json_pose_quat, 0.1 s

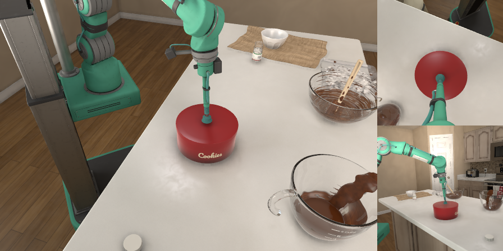R 270 -531 95, 3 -9 -100, 24 97 -8, 40. Camera -87 -1115 663, 34 68 -65, 90 -45 0
{"arm": {"position": [0.270, -0.531, 0.095], "rotation": [0.022, 0.121, 0.991, -0.042], "gripper": 0.040}}

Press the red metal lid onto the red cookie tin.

{"arm": {"position": [0.270, -0.530, 0.119], "rotation": [0.056, 0.121, 0.985, -0.105]}}
